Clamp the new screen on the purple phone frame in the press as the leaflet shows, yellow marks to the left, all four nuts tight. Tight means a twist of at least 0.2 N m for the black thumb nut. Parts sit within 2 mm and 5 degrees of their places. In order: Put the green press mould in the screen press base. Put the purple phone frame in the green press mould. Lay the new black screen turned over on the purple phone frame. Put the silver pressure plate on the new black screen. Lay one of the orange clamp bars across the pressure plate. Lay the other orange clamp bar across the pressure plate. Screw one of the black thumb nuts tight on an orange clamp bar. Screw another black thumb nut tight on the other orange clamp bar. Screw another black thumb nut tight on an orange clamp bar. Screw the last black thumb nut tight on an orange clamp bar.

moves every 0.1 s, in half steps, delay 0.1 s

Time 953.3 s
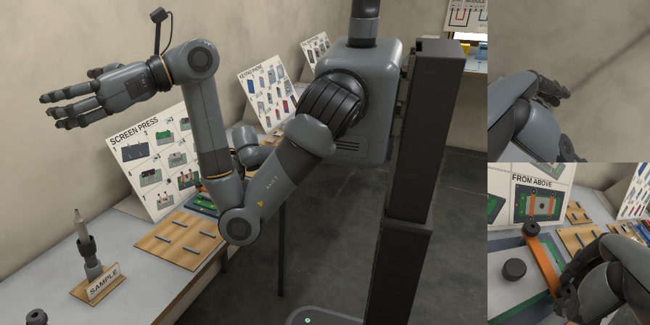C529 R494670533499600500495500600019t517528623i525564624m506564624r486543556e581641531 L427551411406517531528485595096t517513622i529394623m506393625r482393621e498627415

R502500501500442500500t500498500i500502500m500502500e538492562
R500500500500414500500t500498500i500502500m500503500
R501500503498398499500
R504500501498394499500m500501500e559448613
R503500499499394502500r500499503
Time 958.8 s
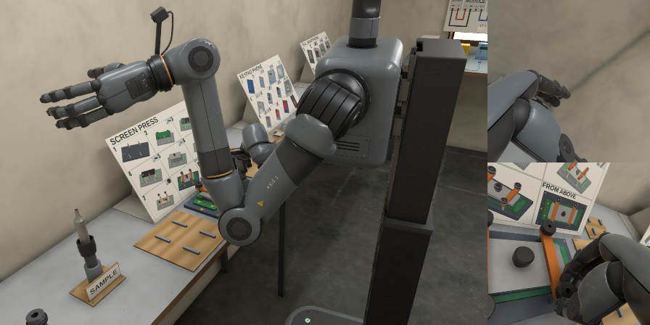C529 R494670533499600499485501599017t516529623i525564624m506563624r486543556e582641530 L427551411406517531528485595096t517513622i529394623m506393625r482393621e498627415

R500498500t504518495m500493498
Rt504519494i499490497m500491497
Rt504520493
Rt502511497i500494499m500495498
R499498502502498501500t500501500i500499500m500500499
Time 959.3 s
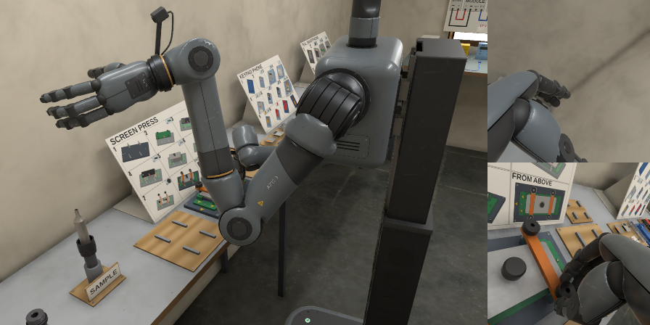C529 R494670532500600499496501600017t517530623i525564624m506563624r486543556e581641528 L427551411406517531528485595096t517513622i529394623m506393625r482393621e498627415

R499498502500488500500t500499500i500501500m500501500
R500500500500472500500t500499500i500502500m500502500
R500500500500448500500t500499500i500502500m500503500e536494557
R500500500500420500500t500499500i500502500
R502500501500400500500t500498500m500502500
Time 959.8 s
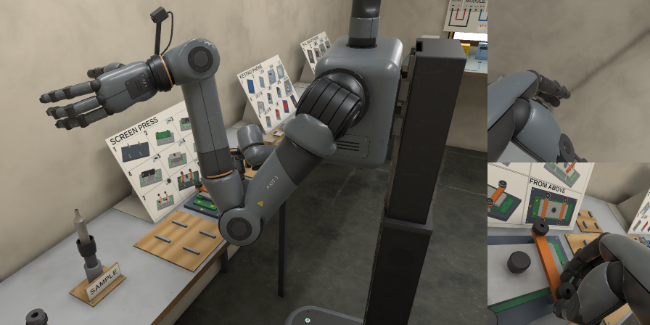C529 R494670533500600500474500597023t517527624i525567625m506565624r486543556e585641535 L427551411406517531528485595096t517513622i529394623m506393625r482393621e498627415

R504500501497394501500i500500499e562456614
R502500501497394501500i500499500
R500500500500394500500i500500501m500501500r500499503e534428617
R500498500500392500500i500501501r500498506
R502498501498394499500i500501500r500497507
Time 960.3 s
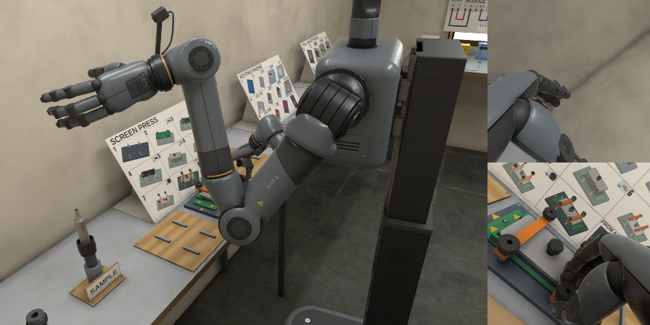C529 R494670532500600500405500532026t517525624i525567625m506567624r486542557e599628565 L427551411406517531528485595096t517513622i529394623m506393625r482393621e498627415

R502498501497396501500r500499506
R500500500497400501500r500500505
R499498502498404499500
R499498504498410499500
R498498506499412497500
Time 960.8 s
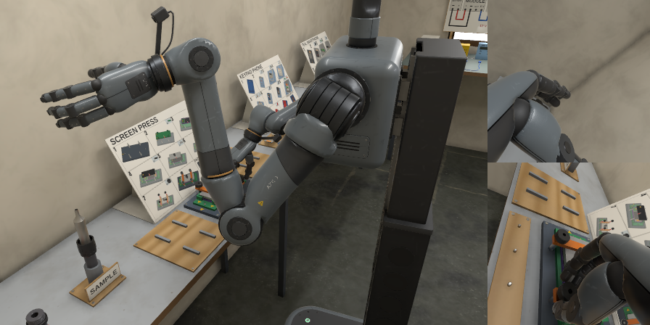C529 R495671532500600501426500433026t517525624i525568625m506568624r487540566e584596593 L427551411406517531528485595096t517513622i529394623m506393625r482393621e498627415

R499498504499410497500e422464511
R497496501499406497500
R499496497497400497500
R499498497499396497500
R499498497499394497500
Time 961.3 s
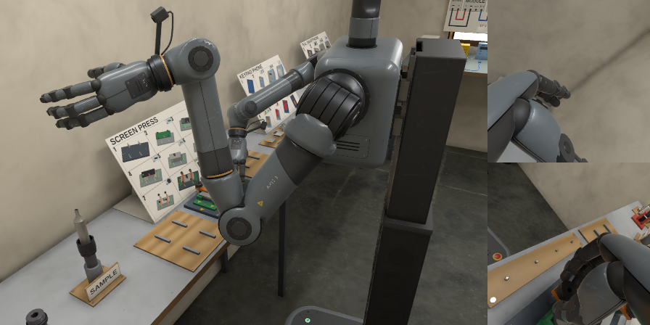C529 R495671533500600500497500400026t517525624i525568625m506568624r487540566e568592593 L427551411406517531528485595096t517513622i529394623m506393625r482393621e498627415

R499498497499394497500
R498498499501394498500
R498498499503394499500e419500458
R498498499503394499500
R498500499503394499500
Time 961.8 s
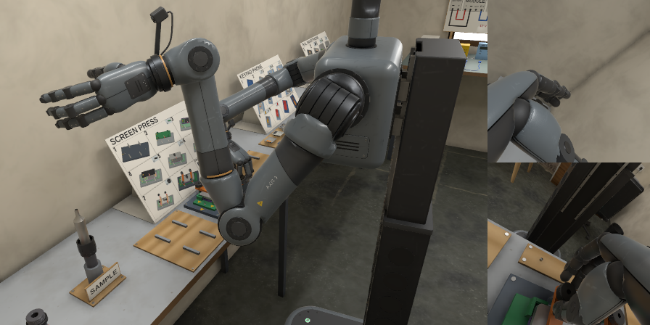C529 R495670533500600499582500443026t517525624i525568625m506568624r487540566e546595584 L427551411406517531528485595096t517513622i529394623m506393625r482393621e498627415

R498500499501420498500
R501498498501464498500
hold
R500500500
Rt500501500i500499500
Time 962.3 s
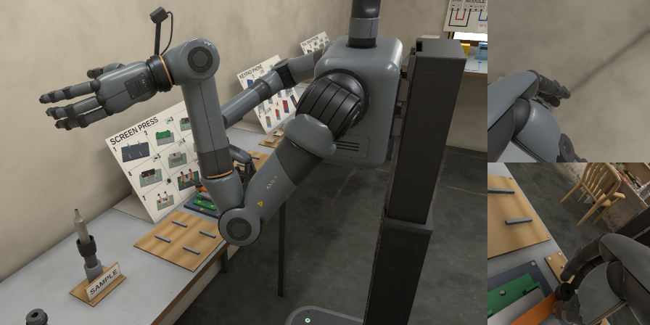C529 R495670533501600499600499496026t517525624i525568625m506568624r487540566e537594578 L427551411406517531528485595096t517513622i529394623m506393625r482393621e498627415

Rt500505500i500495500m500495500
hold
R500498500502514501500t500505500i500495500m500495500
R502498501500534500500t501506498i500497499m500499499e511494512
R502500501499558502500t502516495i499493497m500495497r500500497
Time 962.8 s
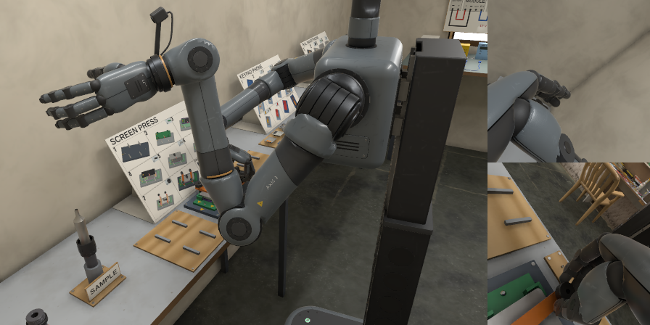C529 R495670533501600500600499491020t517528624i525565625m506564625r487540566e537595578 L427551411406517531528485595096t517513622i529394623m506393625r482393621e498627415

R500500500499586502500t503523492i499490496m500491496
R502500501498602499500t503520493m500492497r500500497
R502498501498606499500t503522493i499489497m500491497r500500497
R503498499500604500500t503522492m500491496r500500497e579492540
R503498499499604502500r500500497
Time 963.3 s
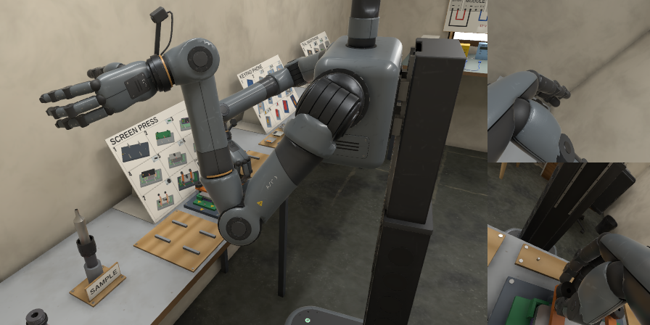C529 R495670533501600500563500423017t516530623i525564624m506563624r487540563e551595586 L427551411406517531528485595096t517513622i529394623m506393625r482393621e498627415

R503500499499606502500r500500497
R503500499499606502500t503520494m500492497
R502500501499602502500t503519494i499490497r500501498
R500500500499596502500e580506506
R501500498499592502500t503517495i499491497m500493497r500501498e581532492
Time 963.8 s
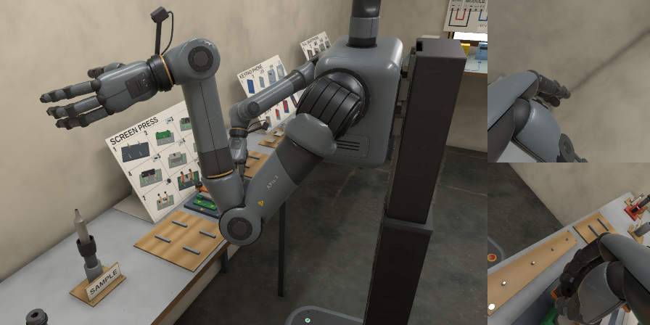C529 R495670532501600500469500405017t516531623i525564624m506564624r487541559e574592594 L427551411406517531528485595096t517513622i529394623m506393625r482393621e498627415

R501500498499590502500t503516495r500501499
R501500496501592503500r500501499
R499500496501598503500t503515495
R499500497501604503500
R498500499501606503500t503517494
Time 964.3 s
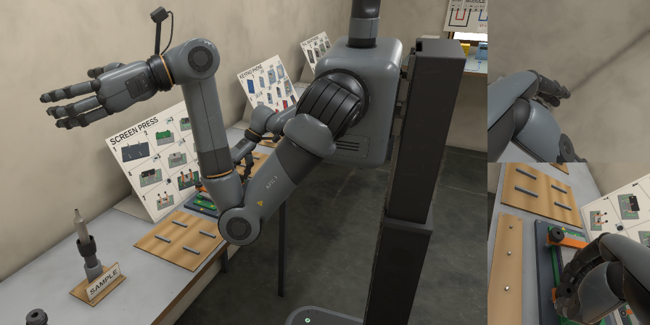C529 R495670532501600499407501464017t516530623i525564624m506563624r486542557e594608585 L427551411406517531528485595096t517513622i529394623m506393625r482393621e498627415

R498500499502606501500t503519494i499490497m500493497
R498500499504606499500t503521493m500492497
R498500499504608499500i499489497
R497498501502606501500e453558385
R497498501502606501500
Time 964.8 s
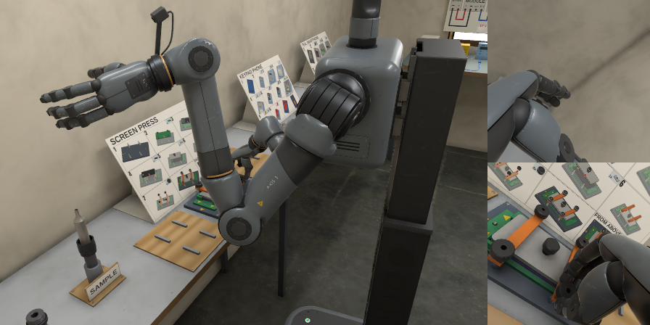C529 R494670532499600498427501568017t517530623i525564624m506563623r486542557e594637548 L427551411406517531528485595096t517513622i529394623m506393625r482393621e498627415

R499500502503606499500e426530401
R499498502503598499500
R500498500503562499500t503520494i499491497m500493498e449508446
R500498500501522498500
R500498500501504498500t503518494m500494497
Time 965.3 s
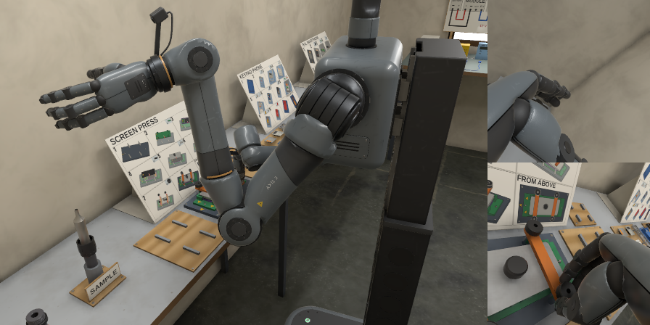C529 R494670532499600499496501600017t516530623i525564624m506563624r486542557e581641530 L427551411406517531528485595096t517513622i529394623m506393625r482393621e498627415

Ri499491497
Rt502513496i500494498m500496498
R500498500500498500500t501504499i500498499m500498500
R499498502500494500500t500499500i500501500m500500501
R501500503500478500500t500499500i500501500m500501500
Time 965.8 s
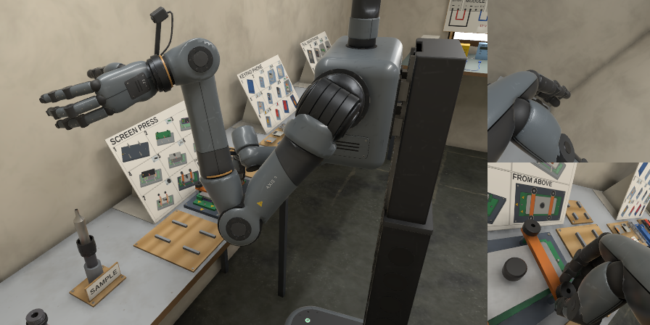C529 R494670533499600500495500600019t516529623i525564624m506564624r486542557e581641531 L427551411406517531528485595096t517513622i529394623m506393625r482393621e498627415

R502500501500458500500t500499500i500502500m500502500
R500500500500430500500t500498500i500502500m500503500
R500500500500406500500i500502500m500503500e559472600
R504500501500396500500t500498500
R504500501498394499500
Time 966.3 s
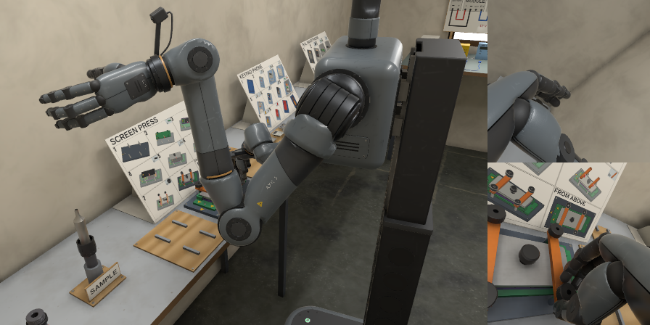C529 R494670532500600500447500585024t517526623i525567624m506567624r486542557e590638545 L427551411406517531528485595096t517513622i529394623m506393625r482393621e498627415

R503500499498394499500e541430615
R501500498500392500500i500501500r500499504
R500500500498392499500r500498506
R501498503497394501500m500501500r500498507
R501498503497398501500r500499505
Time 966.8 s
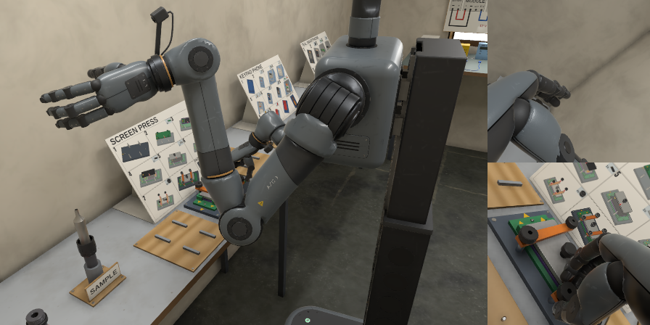C529 R495671532501600501400501499027t517525623i525568624m506568624r487541560e598619576 L427551411406517531528485595096t517513622i529394623m506393625r482393621e498627415

R500498500498404499500r500500504
R499498504498408499500
R498498506498412499500
R498498506499412497500e422450518
R499498502499406497500
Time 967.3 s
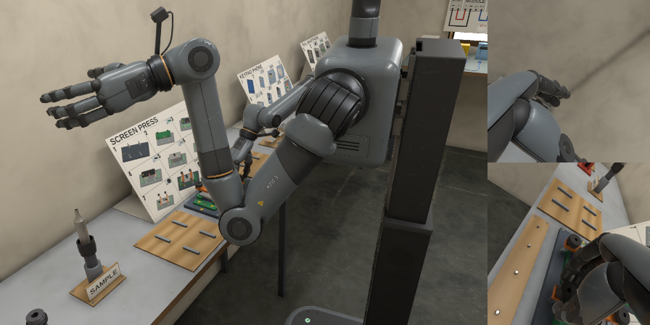C529 R495671532500600501439500420027t517525623i525568624m506569624r487540566e581592594 L427551411406517531528485595096t517513622i529394623m506393625r482393621e498627415

R501496498497402497500
R499496497499398497500
R499498497499394497500
R499498497499394497500
R498498499501394498500
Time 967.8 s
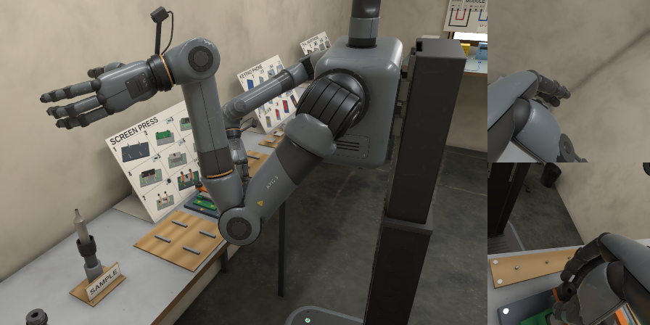C529 R495671533500600500528500404027t517525623i525568624m506569624r487540566e560593591 L427551411406517531528485595096t517513622i529394623m506393625r482393621e498627415

R498498499501392498500
R498498499503394499500e424496457
R499500497503394499500
R498500499503408499500
R500498500501446498500
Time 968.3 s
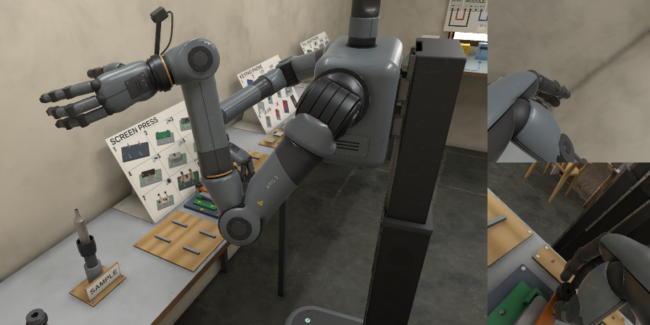C529 R495671533500600499596500473027t517525623i525568624m506569624r487540566e540594580 L427551411406517531528485595096t517513622i529394623m506393625r482393621e498627415

hold
hold
hold
R499500497t500504500i500497500m500497500
R499500497502504501500t500505500i500496500m500496500
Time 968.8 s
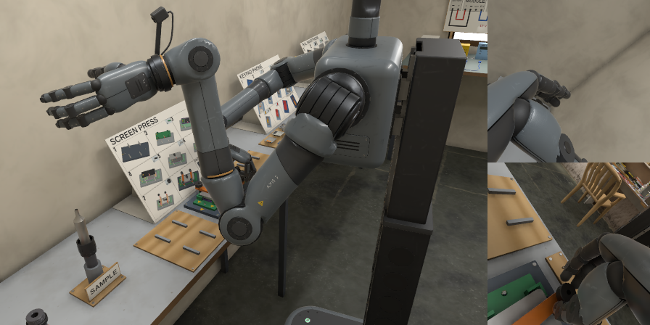C529 R495670533501600500600499496027t517525623i525568624m506569624r487540566e537593578 L427551411406517531528485595096t517513622i529394623m506393625r482393621e498627415

R501500498502522501500i500496500m500496500
R502500501500542500500t500501500i500496500m500496500
R502500501499570502500t501510498i500496499m500497499r500500499e533500526
R502500501499594502500t503520493i499492497m500493496r500500497
R502500501498604499500t504527490i499489496m500490495
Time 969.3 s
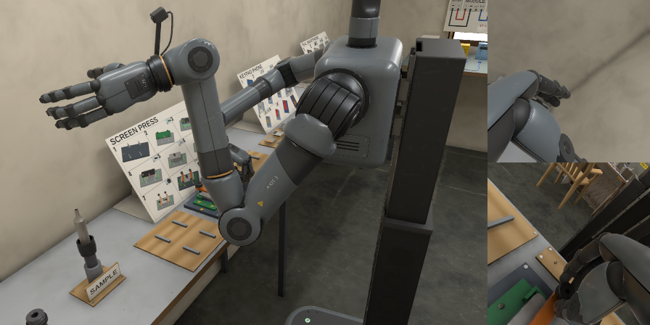C529 R495670533500600501593500464020t516528624i525565625m506564624r487540566e541594581 L427551411406517531528485595096t517513622i529394623m506393625r482393621e498627415

R502500501498606499500t504525491r500500497
R504500499499606502500t504526491i499487496m500489496r500500497e581488540
R504500499499606502500t504525491i499486496
R503500499497606501500m500490496r500500497
R503500499499606502500t505523491i499487496m500491496
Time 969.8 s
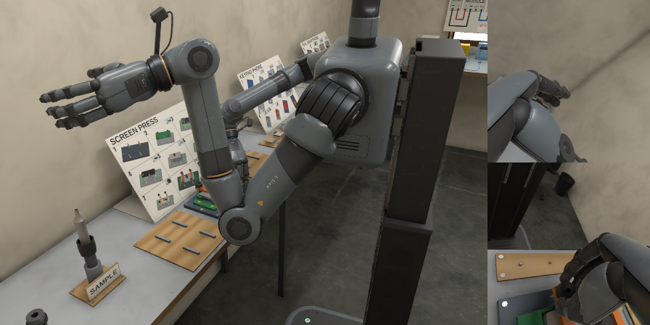C529 R495671533500600501520501402017t516530623i525565624m506563623r487541561e561592591 L427551411406517531528485595096t517513622i529394623m506393625r482393621e498627415

R503500499499598502500t504522493i499488497m500492497r500501497
R503500499499590502500t504520493i499489496e580516502
R503500499499588502500t504519494i499489497r500501498
R501500496499588502500t504518494m500493497r500501498
R501500496499590502500i499489497r500501499e578584453
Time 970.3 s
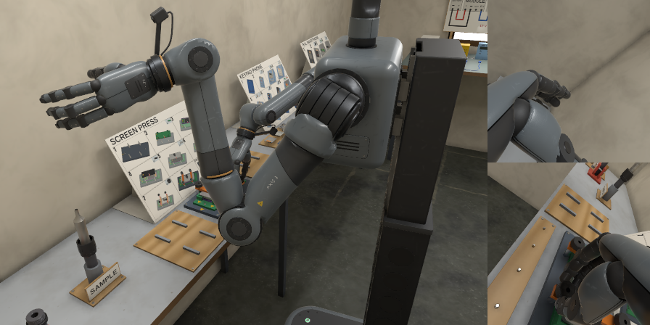C529 R495671532501600500434501425017t516530623i525565624m506563624r487542558e583594593 L427551411406517531528485595096t517513622i529394623m506393625r482393621e498627415

R499500496499596502500i499490497m500493498
R499500496501604503500
R499500496501608503500
R499500497502608501500e511600388
R498500499502608501500
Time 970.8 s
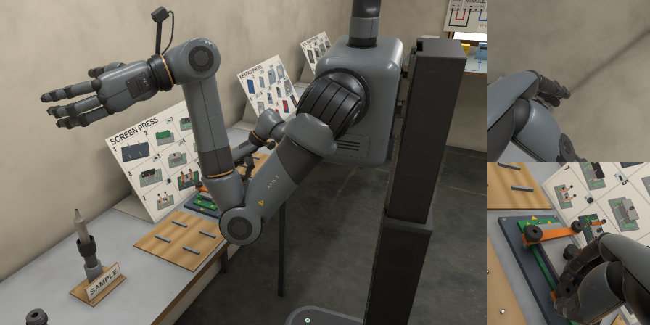C529 R495670532500600498400500508017t516530623i525565625m506563624r486542557e599621573 L427551411406517531528485595096t517513622i529394623m506393625r482393621e498627415

R496500499502606501500
R498500499503606499500e448560387
R497500501503608499500
R497500501503606499500e427530399
R500500500503592499500e432514422
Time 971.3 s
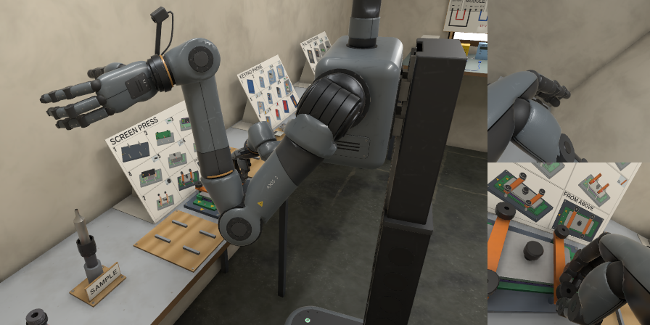C529 R494671532499600498454501589017t514530623i525563624m506563624r486542557e589639542 L427551411406517531528485595096t517513622i529394623m506393625r482393621e498627415

R503500503503552499500t507518495i499493498 L501500504
R505498504501518498500
hold
Rt509518495i499494498m500491496
R504500501500498500500t506512497i500496499m500494498 L502498501
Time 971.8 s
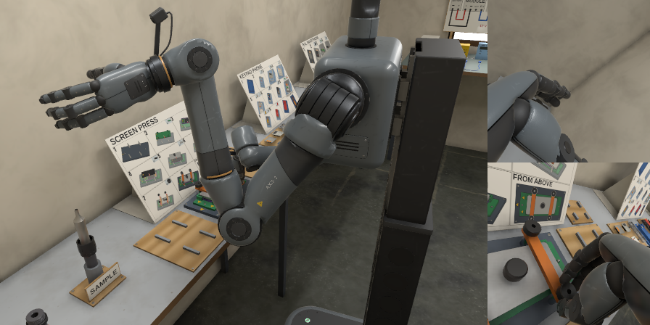C529 R494670533499600500496500600017t513529623i525563624m506564625r486542557e580641531 L427551411406517531528485595096t517513622i529394623m506393625r482393621e498627415

R504500501500492500500t501503500i500499500m500499500
R504498501500474500500t499500500i500501500m500501500
R503500503500440500500t499499500i500501500m500502500
R502500501500412500500t500499500i500502500m500503500e557480593
R503498499500400500500t500499499 L503498499
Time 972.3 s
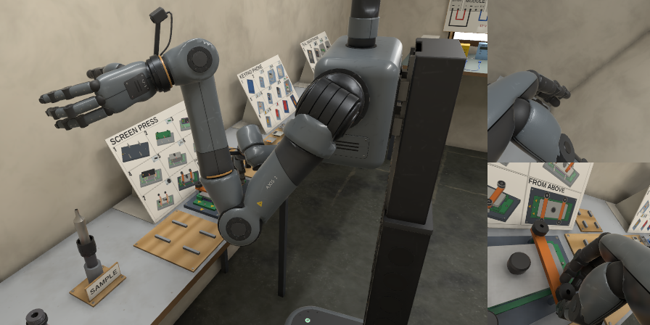C529 R494670533499600500465500594022t513527624i525564624m506566625r486542557e588639543 L427551411406517531528485595096t517513622i529394623m506393625r482393621e498627415

R503500499500396500500
R501500498500396500500e547438611 L500500500
R501498496498396499500
R501498496498396499500
R501496498497408501500e500416593
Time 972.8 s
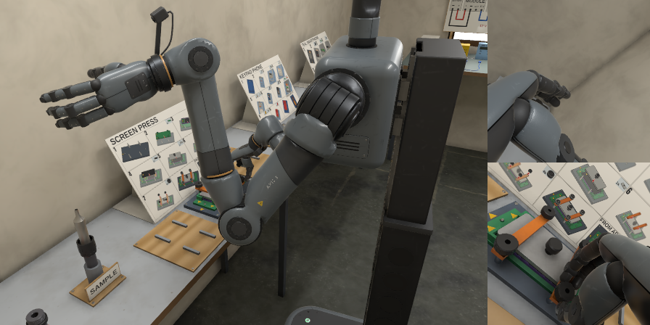C529 R495671533500600500406500535024t513526623i525566624m506568625r486542557e598627567 L427551411406517531529485595096t517513622i529394623m506393625r482393621e498627415

R502496501497448501500
R503498499
hold
R501498496499498502500
hold
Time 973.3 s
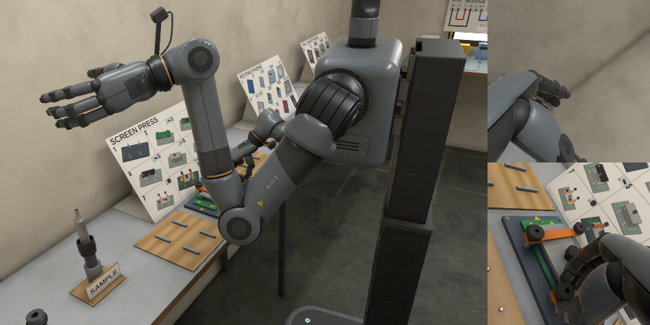C529 R495670532500600500400500493024t513526623i525566625m506567625r486542557e598615579 L427551411406517531528485595096t517513622i529394623m506393625r482393621e498627415

hold
Rt504503501i500497500m500496500r500498510
R501498498500498500500t504504501i500496500m500494500
Rt503504501i500501500
R501500498500504500500t501501500i500499500m500499500
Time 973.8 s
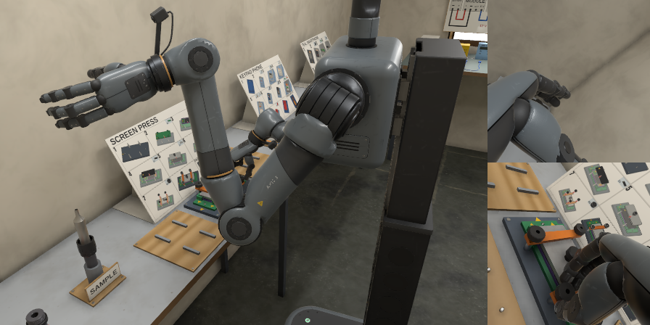C529 R495670532500600499400500492021t516527624i525565625m506565625r487540564e598615579 L427551411406517531528485595096t517513622i529394623m506393625r482393621e498627415

R501500498498526499500t502511497i499494498m500495497r500500499
R501500498498550499500t503521493i499488497m500490495r500500497
R499500497500560500500t504529489i499485495m500485493
R498500499502562501500r500500497e492552438
R498498499502562501500t507528489i499486495m500485493r500500497
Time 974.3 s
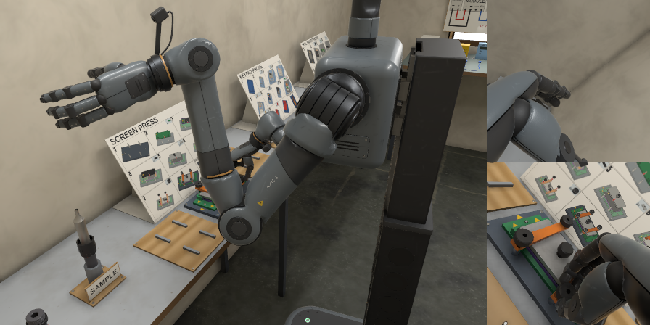C529 R495670532500600498404500528016t513530623i525562624m506564624r487541564e598626567 L427551411406517531528485595096t517513622i529394623m506393625r482393621e498627415

R499498502500562500500m500484493
R499498502500564500500t511528489i499488496r500500497
R501498503503560499500e469532441
R503498503503536499500t513529489r500501497 L501498503
hold
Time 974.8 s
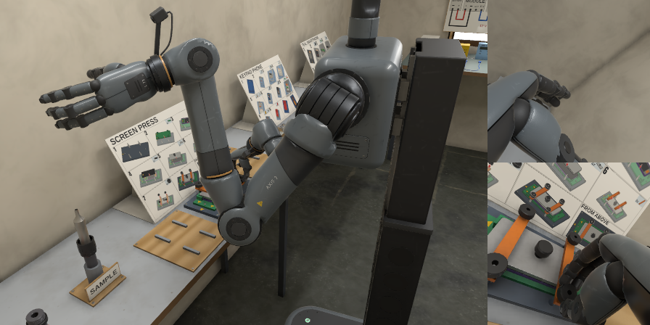C529 R494670532499600499431500572016t509530622i525561624m506564625r487541560e593635553 L427551411406517531528485595096t517513622i529394623m506393625r482393621e498627415

R503498503500504500500t515529489r500501498
hold
Rt511522493i499491497m500487495r500501499
R503500503501494498500t504508498i500497499m500496498r500500501 L502500501
R505500504501482498500t499500500i500501500m500501500
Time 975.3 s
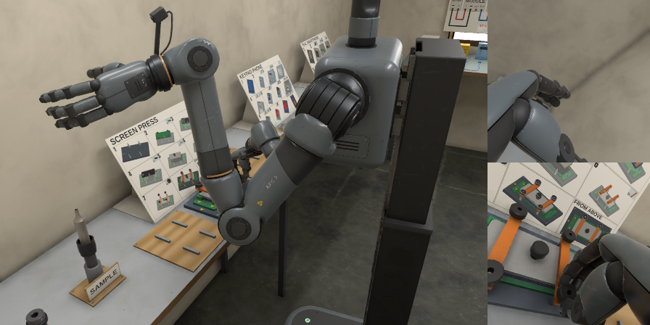C529 R494670532499600499434500575016t509530623i525561624m506564625r487542557e592636551 L427551411406517531528485595096t517513622i529394623m506393625r482393621e498626415

R504500506500452500500t500499500i500501500m500501500
R504502506500420500500t500498500i500501500m500501500
R505500504500406500500t500498500i500502500m500502500e526430602
R502500501498408499500t500498500i500503500m500503500 L500500500
R501500498498442499500m500502500 L499500497
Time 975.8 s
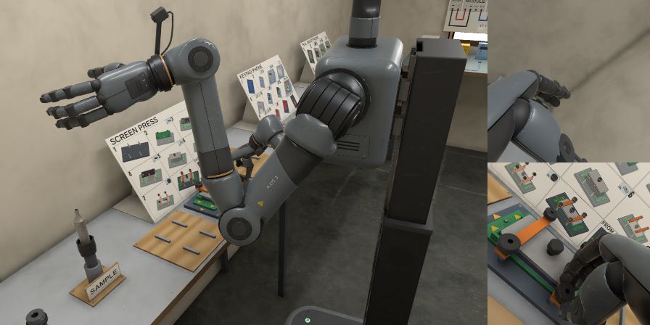C529 R495670533500600500403500524023t509527623i525566625m506567625r487542558e598622572 L427551412406517531529485595096t517513622i529394623m506393625r482393621e498627416

Ri500500499
hold
hold
hold
hold
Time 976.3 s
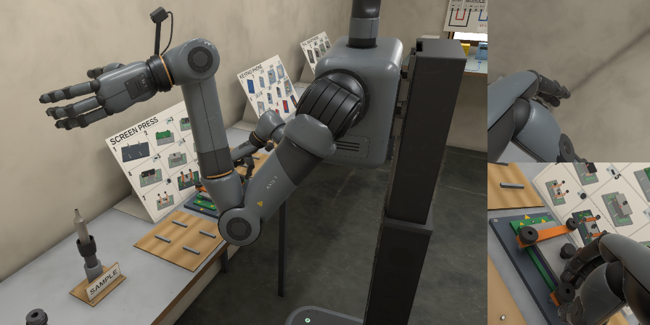C529 R495670532500600500400500507025t509526623i525566624m506568625r487542558e598619575 L427551411406517531528485595096t517513622i529394623m506393625r482393621e498627415

R500500500500498500500t508506501i500498501m500494500r500498509
hold
Ri500497501m500494500
R501500498498500499500t502502499i500499500m500498499
Rt502513496i500495498m500494497r500501499
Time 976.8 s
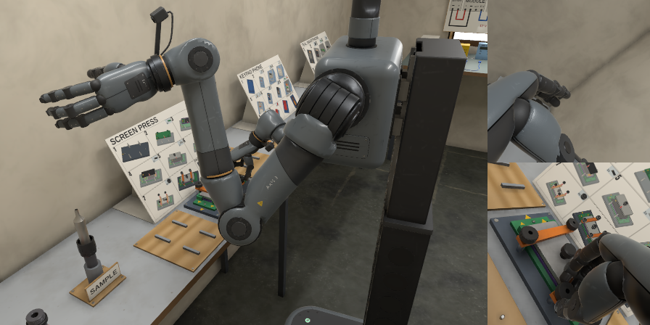C529 R495670532500600500400500506020t515528624i525566625m506564626r487540567e598619575 L427551411406517531528485595096t517513622i529394623m506393625r482393621e498627415

R501500498500502500500t503524491i499489496m500489494r500500497
R501498498500518500500t504530488i499486495m500485493
R499498497500534500500r500500497
R498498499500540500500t505528489r500500497
R498498499500542500500t507528489r500500497
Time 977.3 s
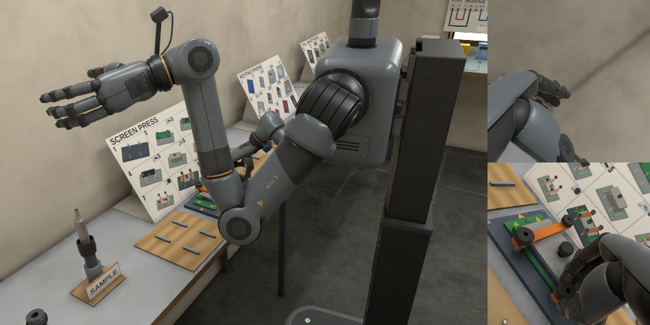C529 R495670532500600499403500522016t512531623i525564624m506563624r487540563e599625569 L427551411406517531528485595096t517513622i529394623m506393625r482393621e498627415

R498498499502544501500r500500497 L500500500
R498498499502544501500e485530459
R498498499500542500500t511528489r500501497
R498498499500542500500
R500498500501544498500
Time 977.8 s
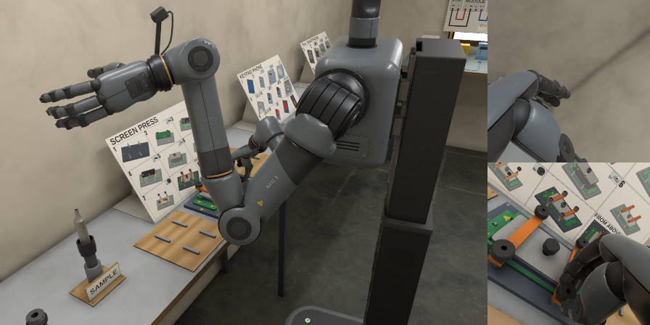C529 R494670532499600498416500555015t508531622i525563624m506563624r487540559e596631560 L427551411406517531528485595096t517513622i529394623m506393625r482393621e498627415

R500498500501542498500t515528489r500501498
R500498500502526501500
R500498500502510501500
hold
hold
